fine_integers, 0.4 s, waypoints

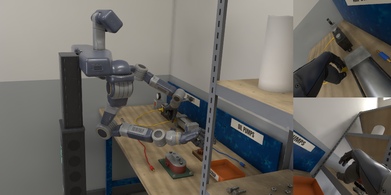R 457 -400 178, 71 -50 -50, 41 -29 87, 26, tips 15 27 124, 24 68 125, 7 68 125, -10 40 66, -21 39 60. L 567 244 52, 0 0 -100, -1 -100 0, 7, tips 14 -36 124, 23 -59 125, 6 -56 125, -10 -40 61, -21 -40 55. Base. Camera -250 -1438 745, 34 90 -28, 94 -34 3
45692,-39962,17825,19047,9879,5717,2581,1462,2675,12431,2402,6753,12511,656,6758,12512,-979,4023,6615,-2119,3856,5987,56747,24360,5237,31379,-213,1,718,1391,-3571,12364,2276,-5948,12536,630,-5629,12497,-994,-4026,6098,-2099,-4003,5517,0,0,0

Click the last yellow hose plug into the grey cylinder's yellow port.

45759,-39969,17781,19069,9896,5691,2561,1488,2745,12433,2399,6756,12509,652,6696,12507,-985,4020,6567,-2094,3859,6000,59079,23661,5408,31192,-487,589,0,2358,-8439,9081,1844,-3220,11122,359,-3019,10892,-991,-4117,5734,-2120,-4081,5262,-24,8,5
